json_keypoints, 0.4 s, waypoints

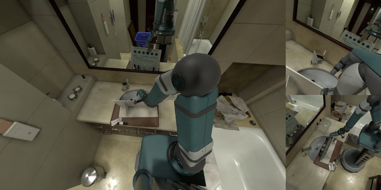R 428 286 1104, 5 40 -92, 97 18 14, 23, tips 15 20 124, 15 73 126, 6 43 75. Base. Head 8 55. Camera 12 183 1754, 57 8 -82, 14 -99 0
{"arm": {"points": [421.1, 238.3, 1213.5, 406.7, 282.2, 1100.7, 448.5, 290.0, 1106.5], "thumb": [15.0, 20.4, 124.1], "index": [15.4, 73.2, 125.6], "middle": [6.3, 43.4, 74.6]}, "base": [0.0, 0.0, 0.000], "head": [0.140, 0.959]}

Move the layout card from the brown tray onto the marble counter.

{"arm": {"points": [420.5, 236.8, 1173.6, 410.3, 286.6, 1063.4, 445.0, 291.8, 1068.3], "thumb": [15.0, 25.4, 124.1], "index": [15.4, 68.2, 125.6], "middle": [6.3, 43.4, 74.7]}, "head": [0.140, 0.957]}
